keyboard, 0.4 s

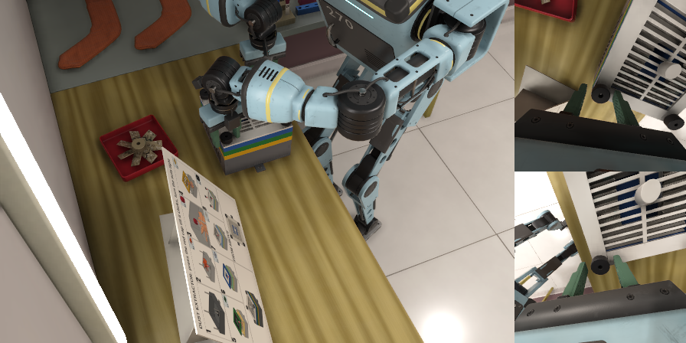R 17 1100 1117, 0 100 0, -94 0 -35, 48. L -74 1100 905, 0 100 1, 84 0 54, 48. Base. Camera 1240, 0 81 59, 100 0 0

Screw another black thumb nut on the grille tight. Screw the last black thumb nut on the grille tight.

R> a14 r50 w8 L> d5 r47 s11
